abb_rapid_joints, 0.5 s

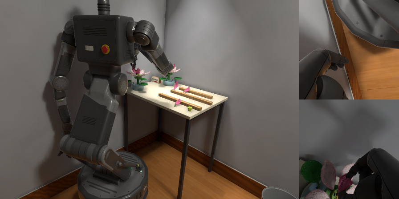R joints 47 12 -54 108 32 -87 10, 431 47 967, 14 -10 -98, 59 80 0, 15, tips 15 26 124, 15 66 125, 7 45 62, -10 43 55, -22 42 50. L joints -24 13 -30 32 -13 -13 43, -154 289 415, -67 10 -74, -74 -3 67, 96, tips 15 12 123, 21 -106 124, 4 -106 125, -13 -107 122, -28 -104 102. Torso joints 353. Base. Camera -910 -615 1256, 87 33 -36, 37 -93 3
T_ROB_R: MoveAbsJ [46.6,11.7,-53.8,108.4,32.2,-86.7,9.7], vmax, fine, tool0;
T_ROB_R: g_MoveTo 14.7;
T_ROB_R: Set_thumb [15.3,25.9,124.1];
T_ROB_R: Set_index [14.9,66.0,125.0];
T_ROB_R: Set_middle [6.6,45.2,62.4];
T_ROB_R: Set_ring [-10.1,43.4,55.4];
T_ROB_R: Set_little [-22.1,42.1,50.4];
T_ROB_L: MoveAbsJ [-23.6,13.4,-29.5,32.4,-12.9,-12.9,42.8], vmax, fine, tool0;
T_ROB_L: g_MoveTo 96.0;
T_ROB_L: Set_thumb [15.1,12.0,123.1];
T_ROB_L: Set_index [21.1,-105.7,124.2];
T_ROB_L: Set_middle [4.0,-106.2,125.3];
T_ROB_L: Set_ring [-12.5,-106.9,121.5];
T_ROB_L: Set_little [-28.1,-104.4,102.2];
Set_torso [352.7];
Set_base [0.0,0.0,0.0];

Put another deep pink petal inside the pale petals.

T_ROB_R: MoveAbsJ [45.3,13.6,-53.8,108.6,34.2,-83.5,6.1], vmax, fine, tool0;
T_ROB_R: g_MoveTo 0.2;
T_ROB_R: Set_thumb [16.2,38.5,121.0];
T_ROB_R: Set_index [17.3,53.9,121.4];
T_ROB_R: Set_middle [6.6,44.4,62.9];
T_ROB_R: Set_ring [-10.2,43.7,55.3];
T_ROB_R: Set_little [-21.5,41.3,50.9];
Set_base [0.1,0.1,0.0];
